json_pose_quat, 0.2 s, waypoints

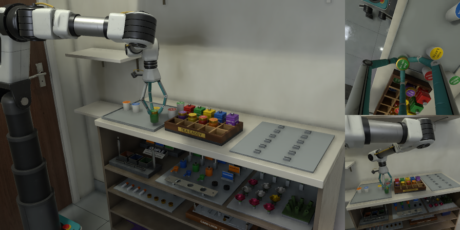R 429 -384 77, 0 0 -100, 99 -17 0, 34, tips 0 -22 199, 21 12 199, -20 12 199. Base. Camera -708 -1269 604, 77 53 -36, 55 -83 -4
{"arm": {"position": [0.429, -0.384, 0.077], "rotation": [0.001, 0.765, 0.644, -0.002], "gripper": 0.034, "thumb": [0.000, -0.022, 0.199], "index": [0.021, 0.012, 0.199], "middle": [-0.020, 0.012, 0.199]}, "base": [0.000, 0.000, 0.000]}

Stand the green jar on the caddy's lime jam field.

{"arm": {"position": [0.431, -0.397, 0.110], "gripper": 0.019, "thumb": [0.000, -0.008, 0.194], "index": [0.002, 0.001, 0.192], "middle": [-0.002, 0.001, 0.193]}}
